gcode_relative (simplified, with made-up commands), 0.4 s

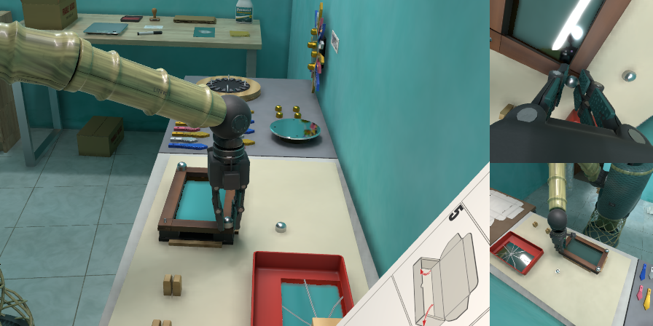R 830 -135 78, 1 0 -100, 98 19 1, 21. Base. Camera 866 -1093 694, 0 89 -45, 100 2 3

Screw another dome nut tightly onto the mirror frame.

G91 G1 X0.0 Y0.0 Z0.0 A0.0 B0.0 C0.0 S32.6
